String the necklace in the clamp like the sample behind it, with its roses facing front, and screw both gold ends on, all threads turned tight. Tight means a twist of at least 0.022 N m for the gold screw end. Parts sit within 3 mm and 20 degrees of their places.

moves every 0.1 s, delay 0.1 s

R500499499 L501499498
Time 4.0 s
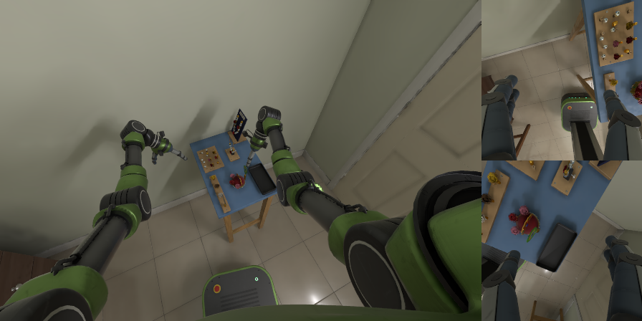C556 R516696394496599517552488585126t500425646i512574647m488574647e540636313 L408696385499600510600500508126t500575645i512426647m488426647e418628296 E488555

R500496499 L500496498
R500489499e500488503 L500489498e499488503
R501480499e500480503 L500480499e499479503
R501474498e500473503 L501474499e499472503
R501474498e500471503 L501474498e499469504
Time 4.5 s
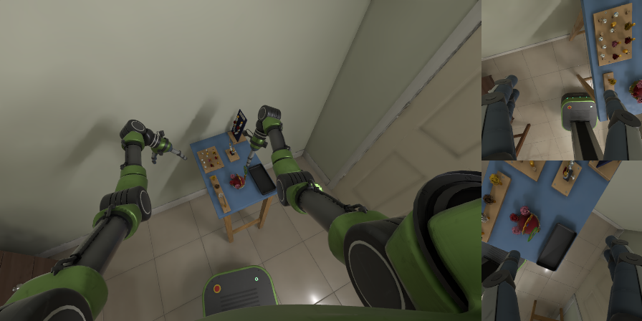C556 R516695394496599516552488585126t500425646i512574647m488574647e540635313 L408695385499600510600500508126t500575645i512426647m488426647e418628296 E488555

R500480498e499475503 L501479498e499473504
R500488499
hold
hold
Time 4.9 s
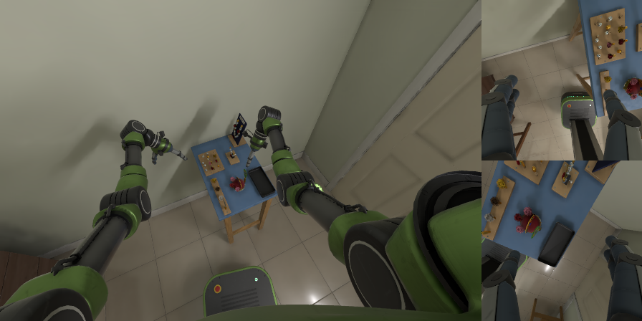C556 R516696394496599517552488585126t500425646i512574647m488574647e539635314 L408696385499600510600500508126t500575645i512426647m488426647e418628296 E488555

hold
hold
hold
R502508490504503504500 L494507492504499499500
